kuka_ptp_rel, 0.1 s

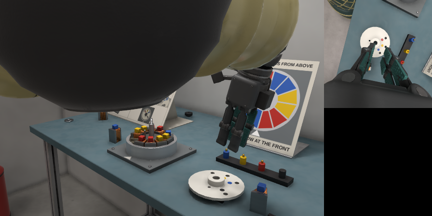R joints 125 81 53 105 -72 -82 -74, 627 -527 137, -1 25 -97, 100 9 1, 27. Torso joints 656. Base. Camera 92 -854 368, 67 70 -26, 72 -69 0

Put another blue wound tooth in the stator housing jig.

PTP_REL {A1 0.12, A2 0.87, A3 -0.32, A4 -1.17, A5 -0.45, A6 -0.87, A7 -3.92}
GRIP(26.2)
